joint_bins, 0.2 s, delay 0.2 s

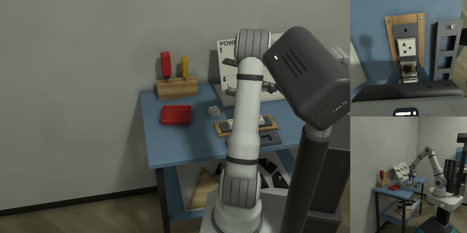R joints 88 24 114 0 42 68, 74 -471 40, 0 0 -100, -39 92 0, 41. Torso joints 395. Base. Camera 37 672 958, 23 -75 -62, -97 -25 -6

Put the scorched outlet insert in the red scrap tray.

119 124 123 128 138 138 72 128 128 128 128
